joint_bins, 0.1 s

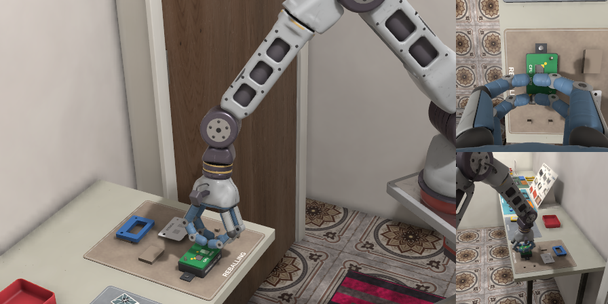R joints 14 34 107 25 31 20, 880 -87 42, 22 17 -96, 58 -82 -1, 4, tips 18 -10 129, 18 9 129, -18 11 130, -18 -12 130. Torso joints 343. Camera 1392 1053 970, -38 -78 -49, -89 46 -4

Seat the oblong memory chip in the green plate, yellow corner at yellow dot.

127 128 129 124 124 147 8 128 128 128 128 128 128 128 128 128 128 128 128 128
